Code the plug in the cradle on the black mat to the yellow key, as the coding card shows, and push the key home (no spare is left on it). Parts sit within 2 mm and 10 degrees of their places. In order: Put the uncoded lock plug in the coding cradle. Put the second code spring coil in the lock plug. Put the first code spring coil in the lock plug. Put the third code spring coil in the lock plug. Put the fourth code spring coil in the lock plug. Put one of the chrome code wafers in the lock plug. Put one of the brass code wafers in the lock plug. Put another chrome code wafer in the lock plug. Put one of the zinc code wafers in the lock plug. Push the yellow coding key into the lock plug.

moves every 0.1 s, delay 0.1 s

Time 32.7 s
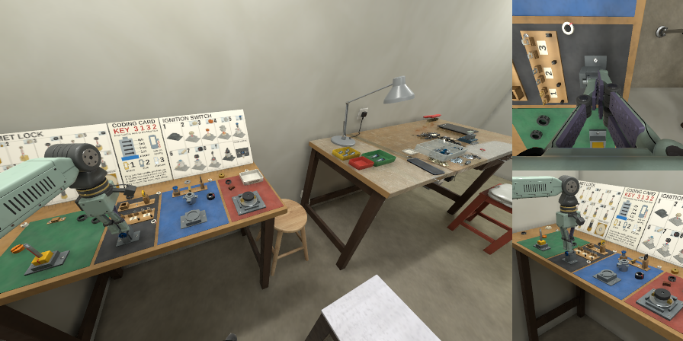C534 R392613335499600498537499407000e407554247

R500500499504498499500
hold
hold
hold
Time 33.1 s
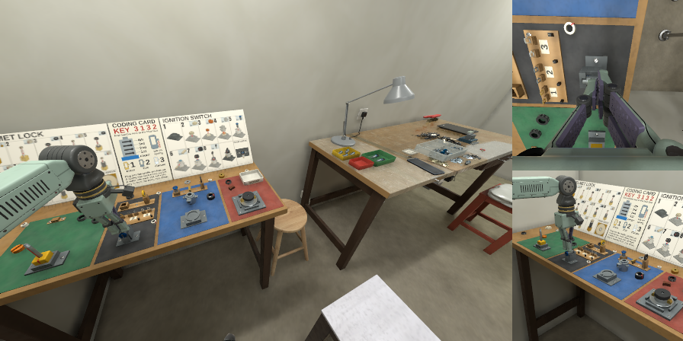C534 R392613335500600502538502408000e407555245

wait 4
R500500500500500500510
R500500500500500500508
hold
hold
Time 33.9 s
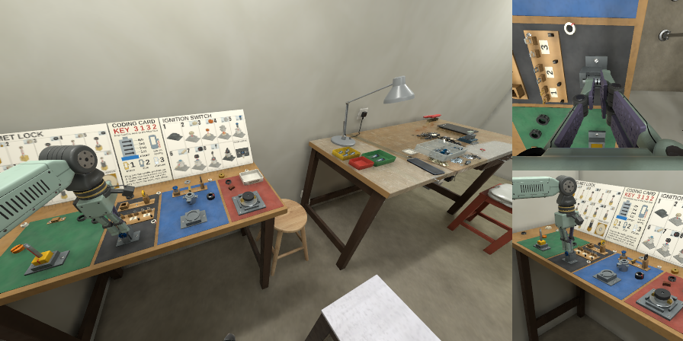C534 R392613335500600502538501408012e407555245

hold
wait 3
R498496510
R495493522499501500500
R494499534
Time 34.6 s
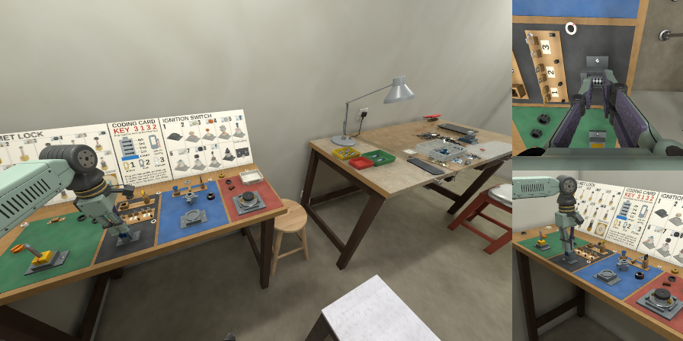C534 R392612337500600502538502408014e407555247

R493509540499501500500
R495518534
R498523522
R499520510
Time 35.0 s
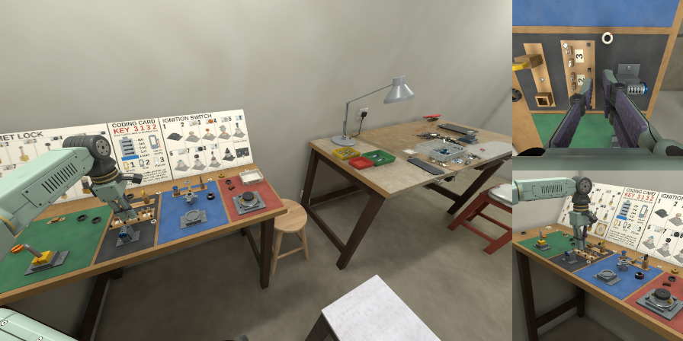C534 R389615352501600500537499407014e408559263

R500515503
R500508500
hold
hold
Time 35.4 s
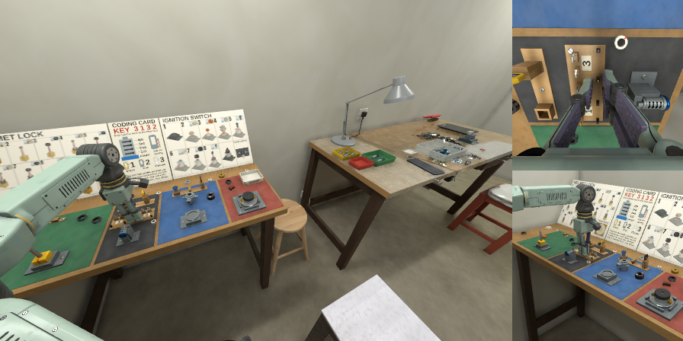C534 R389622354500600500537500407014e408562266

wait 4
R500501500
R500501499501499499500
hold
hold
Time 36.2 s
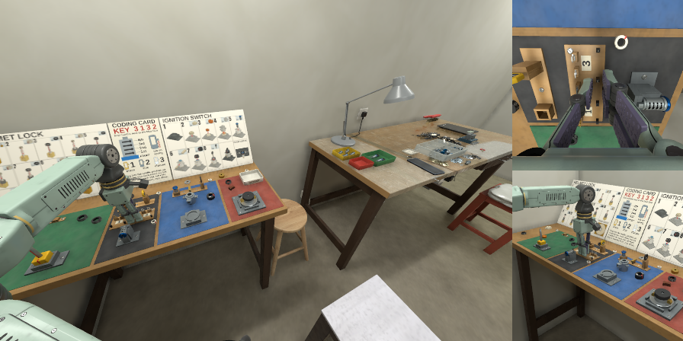C534 R389622354501600501537500407014e407562265

hold
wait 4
R500500500500500500486
hold
hold
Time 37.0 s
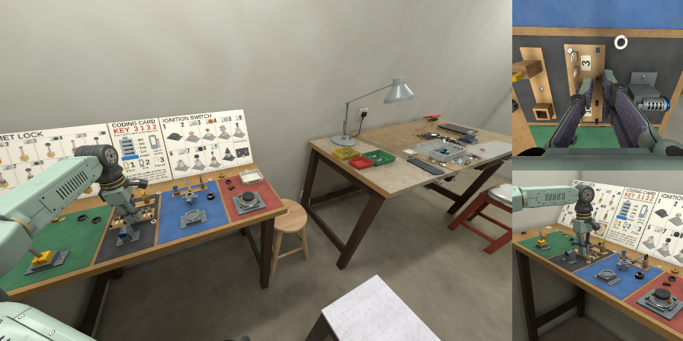C534 R389622354501600501538501407013e407562265

hold
hold
hold
hold
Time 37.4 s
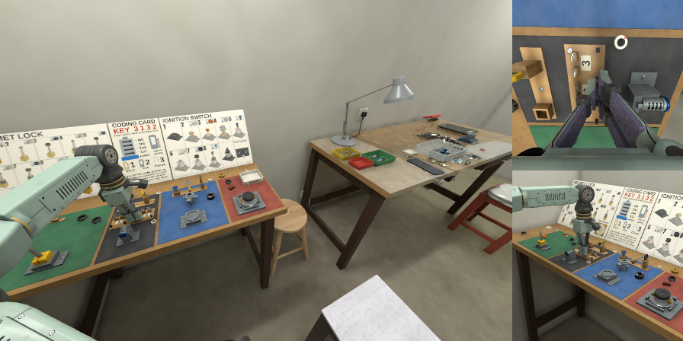C534 R389622354501600501538501407001e407562265

hold
hold
hold
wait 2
R500499500
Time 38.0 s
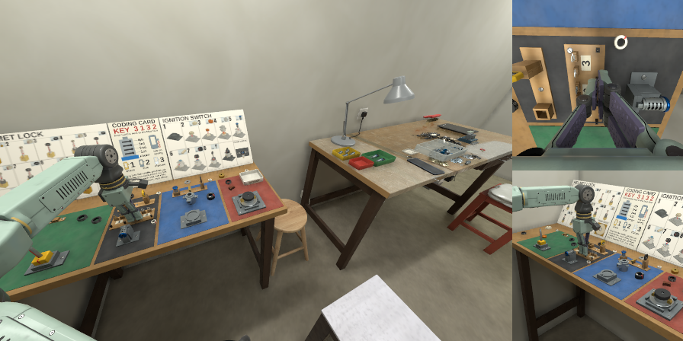C534 R389622354501600501538501407000e407562265

R500497500
R500487496499500501500
R501478490499501501500
R502476479
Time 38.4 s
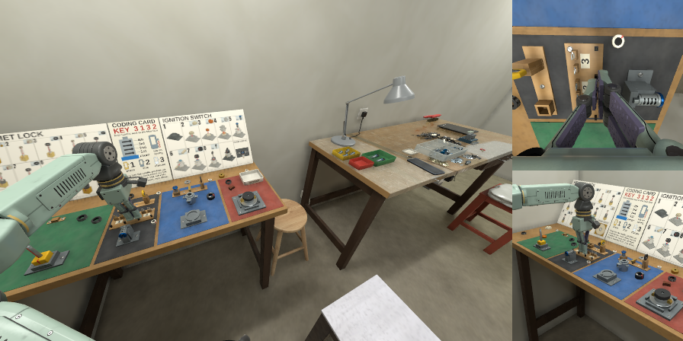C534 R389618353500600500538500407000e408561264

R504480470
R505489469e500487469
R505495472
R504499480
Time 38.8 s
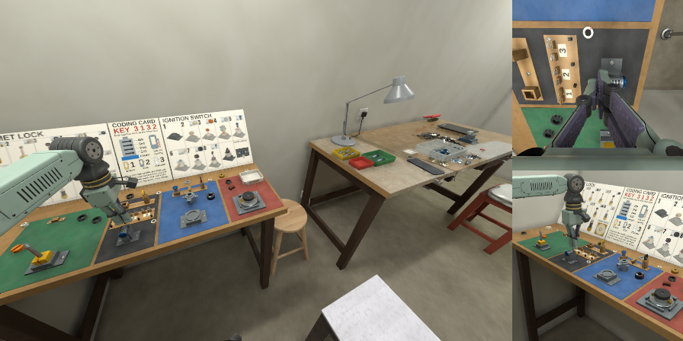C534 R391611341499600501537501407000e407554253

R502500488
R501500494
hold
hold
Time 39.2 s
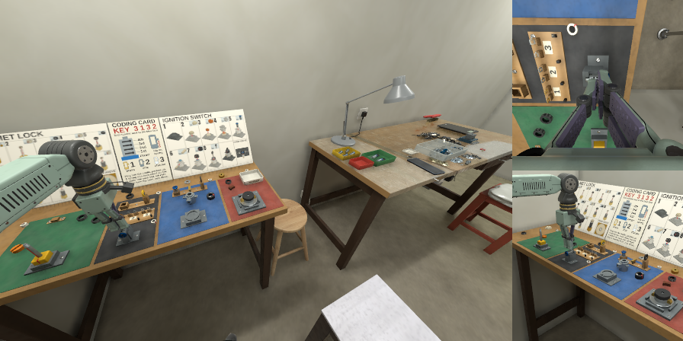C534 R392611336500600500537500407000e408553247

hold
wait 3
R500504500499500499500
R499507501499500498500
R499506501
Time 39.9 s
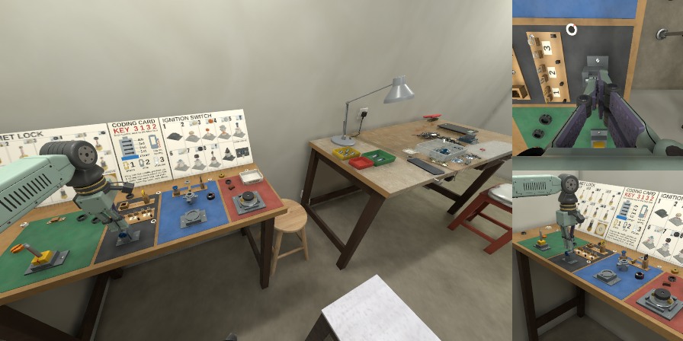C534 R392612336501600499537499407000e407554247

hold
hold
hold
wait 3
R500500500500500500510
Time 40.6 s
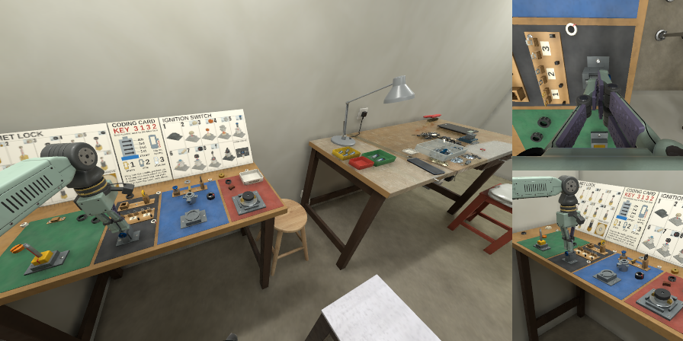C534 R392613336502600499537499407000e407555248

R500500500500500500508
hold
hold
hold
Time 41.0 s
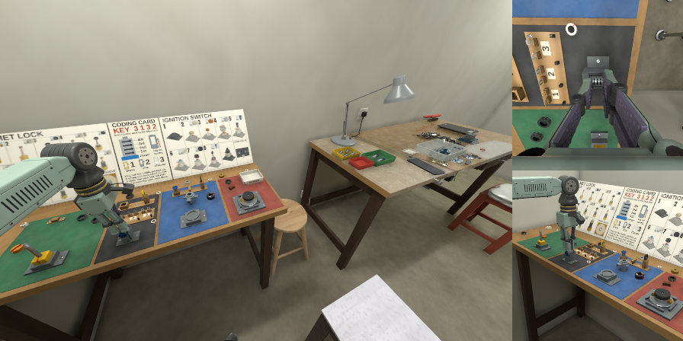C534 R392613336502600499537499407014e407555248

hold
R502496507
R504493516500500501500
R508495529
R512501539501500501500
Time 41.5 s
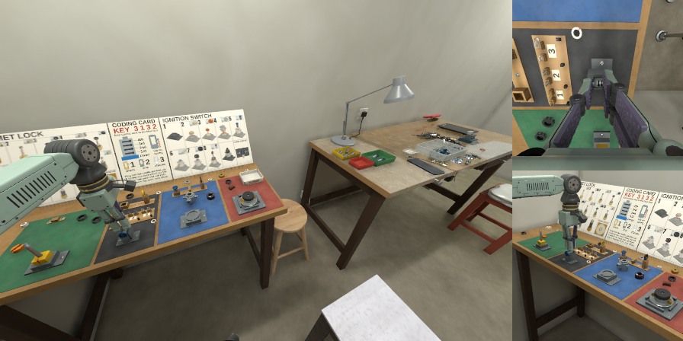C534 R393611339501600499537499407014e408554251

R513510538501500501500
R511517530
R508519520
R505518512
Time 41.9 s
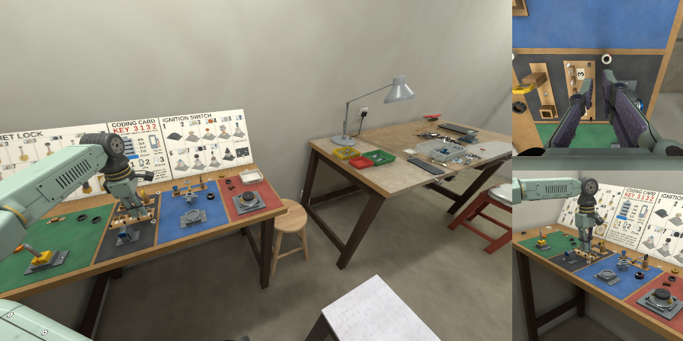C534 R397615355500600500537499407014e409557265

R502515505
R501511501
hold
R500501500
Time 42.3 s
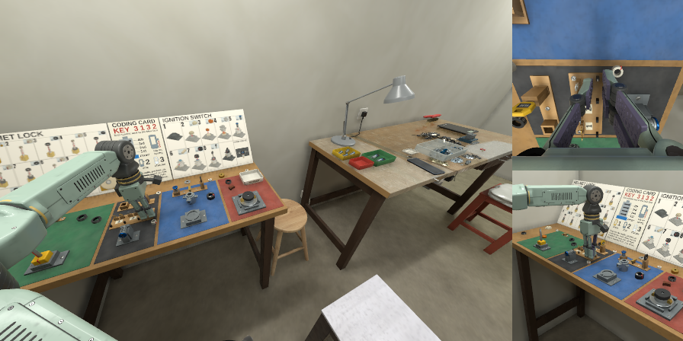C534 R399622358500600500537500407014e409560268

hold
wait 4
R500500500500500500486
hold
hold
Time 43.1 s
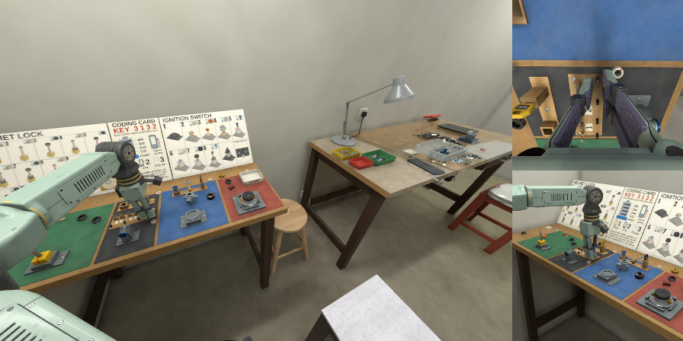C534 R399622358500600500537500407014e409560268

hold
hold
hold
hold
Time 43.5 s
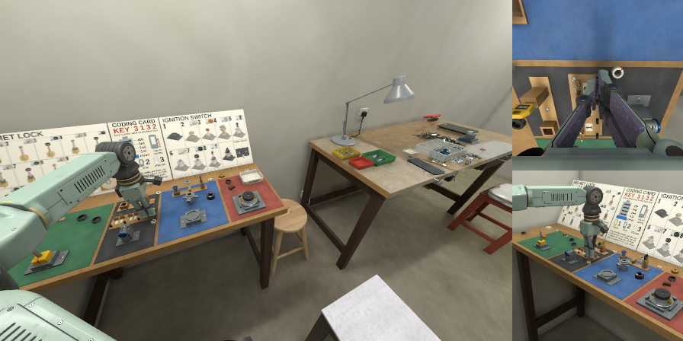C534 R399622358500600500537500407001e409560268

hold
hold
hold
hold
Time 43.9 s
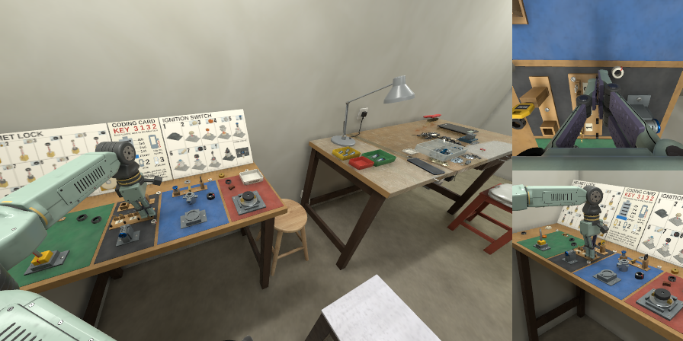C534 R399622358500600500537500407000e409560268

R500499500
hold
R500497499
R497487495
R494477488
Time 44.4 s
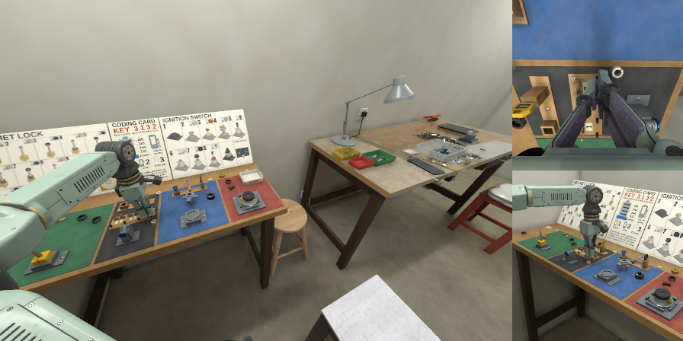C534 R399621358500600500537500407000e409560268

R490476475
R487482465
R487489464
R490495469
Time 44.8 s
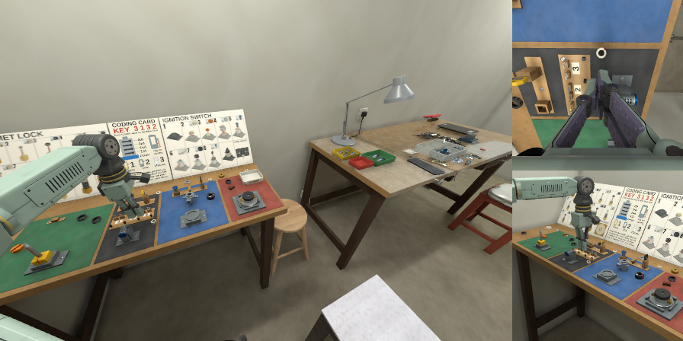C534 R395612348500600501537501407000e408555258

R494499478499500500500
R495500486
R498500494
hold
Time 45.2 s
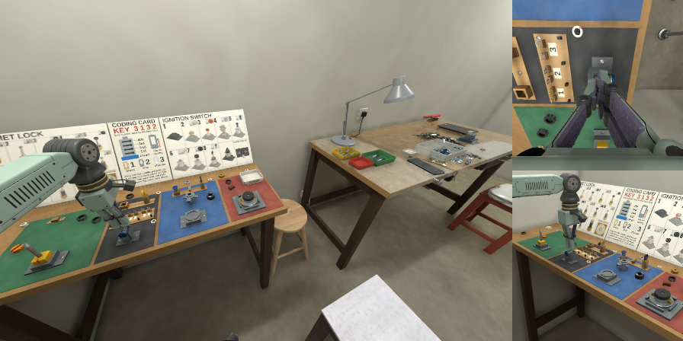C534 R392611338500600500537500407000e407554249

hold
hold
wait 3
R499505500501499500500
R499508500502498501500
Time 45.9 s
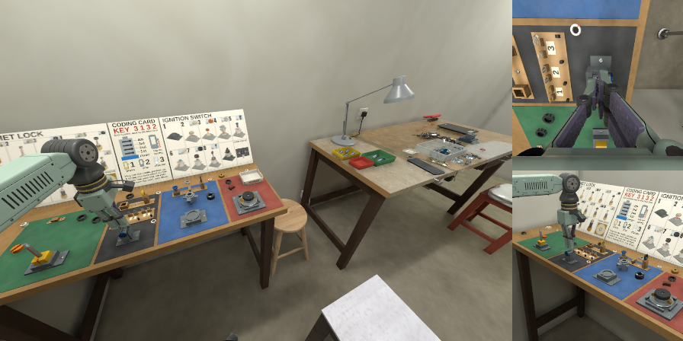C534 R392611337500600500537500407000e407554248

R499506499
hold
hold
R501500501
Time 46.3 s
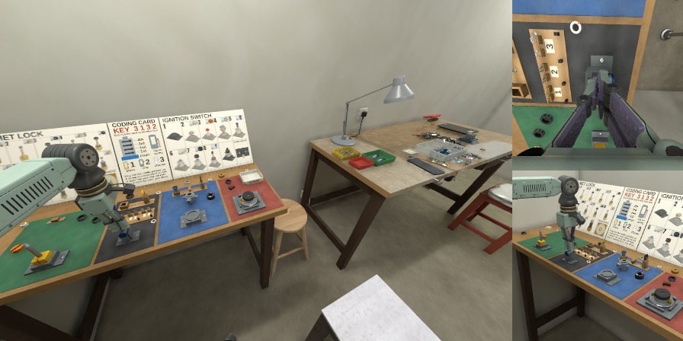C534 R391613337499600502539502408000e407555247

hold
R500500500
hold
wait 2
R500500501498500500500
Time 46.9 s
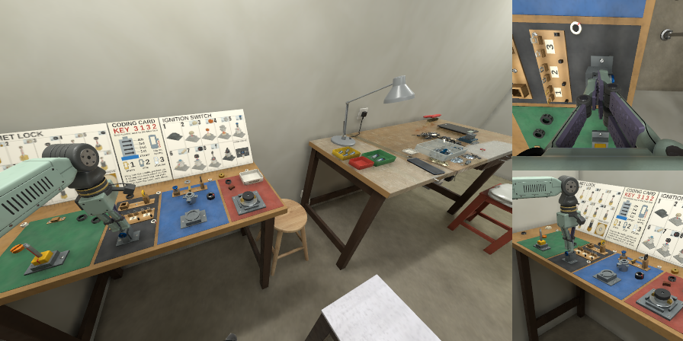C534 R391613337499600502539502408000e407555247

R500500501496501500500
hold
hold
hold
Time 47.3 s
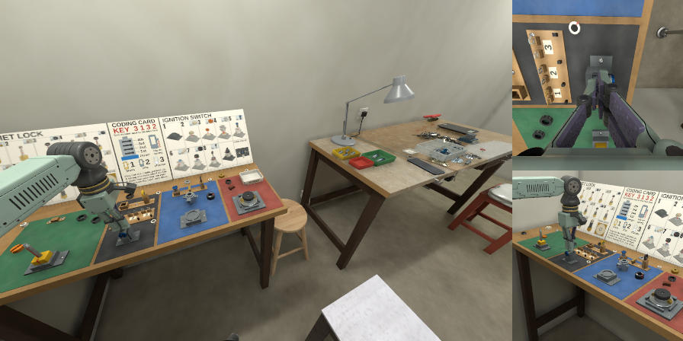C534 R391613337499600498538499407000e407554249

hold
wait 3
R500500500501500499500
R500500500502500498500
hold
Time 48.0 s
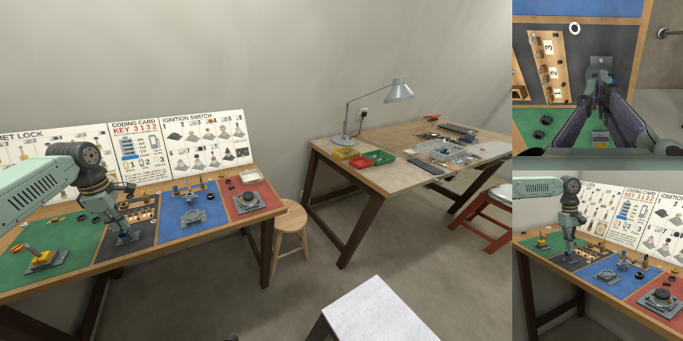C534 R391613337500600499538499407000e407554249

hold
hold
hold
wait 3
R500500500500500500510
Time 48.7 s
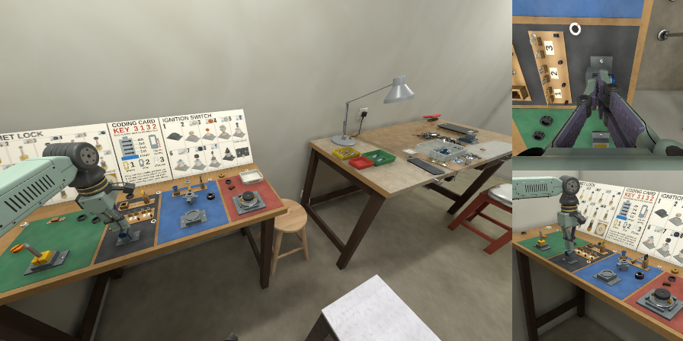C534 R391613337501600500538500407000e407555248

R500500500500500500508
hold
hold
hold
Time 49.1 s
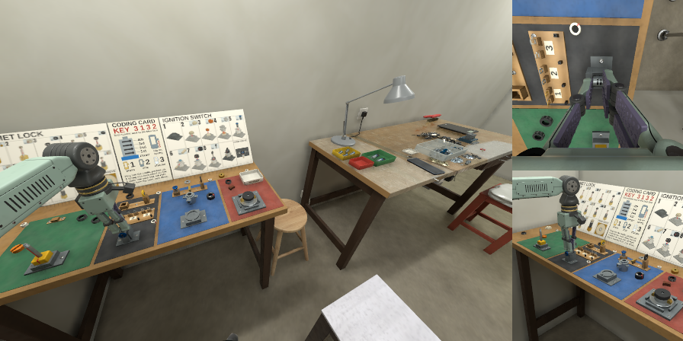C534 R391613337501600500538500407014e407555248

hold
R499496507
R499492517
R499494531
R497499541500501501500
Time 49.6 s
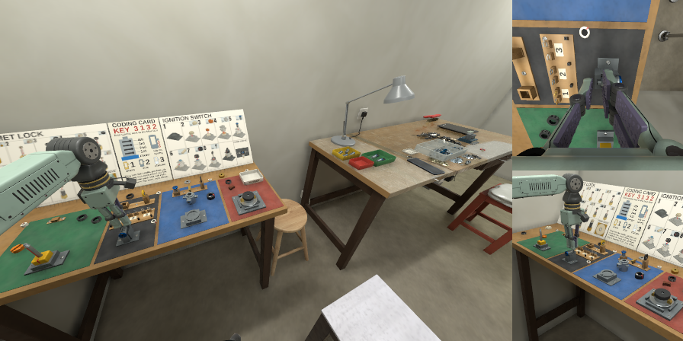C534 R391611342501600500538500407014e407555252

R497506543
R497511537
R497515526
R498516516
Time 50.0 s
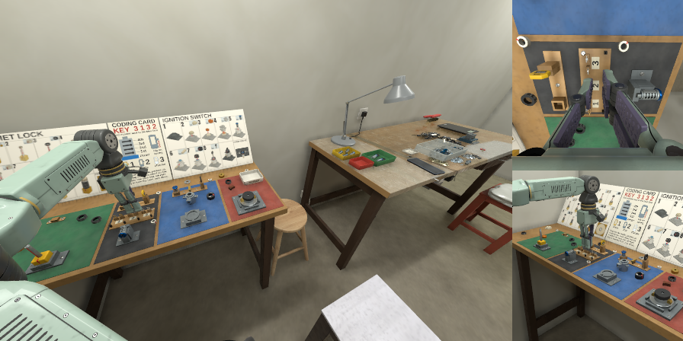C534 R390614359501600499537499407014e410558270

R499515507
R500511502
R500506500
hold
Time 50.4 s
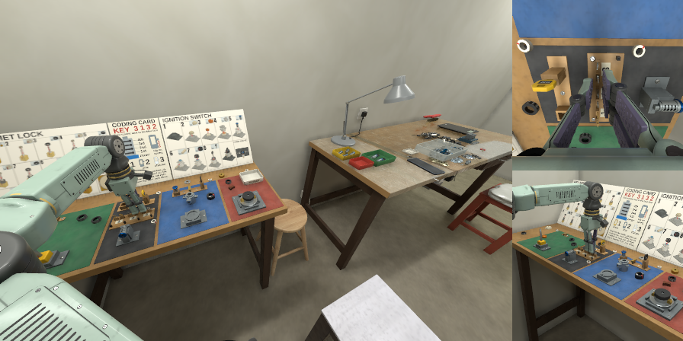C534 R389620362500600500537500407014e411562275

hold
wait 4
R500500500500500500486
hold
hold
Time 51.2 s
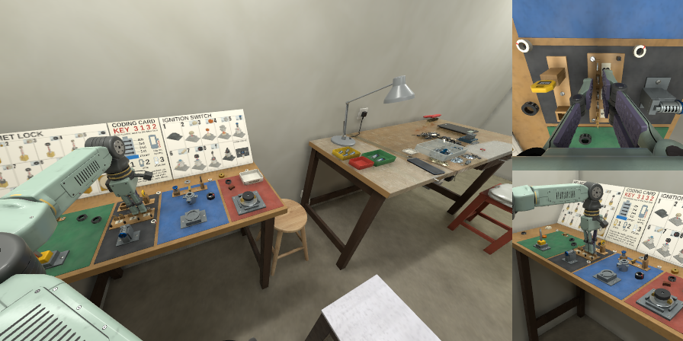C534 R389620362500600500537500407012e410562274

hold
hold
hold
hold
